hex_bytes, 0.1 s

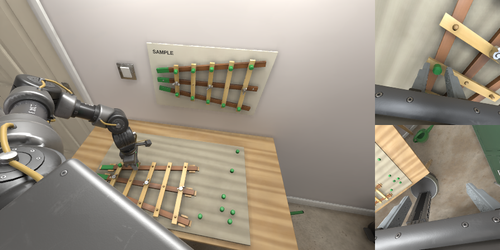R 519 242 65, 0 100 0, 84 0 -54, 110. L -252 728 424, 1 100 0, 13 0 -99, 31. Base. Head 33 47. Camera 781, 0 73 69, 100 0 0

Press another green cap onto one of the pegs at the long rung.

800800800800800800000871834770800800800B78800800800800800
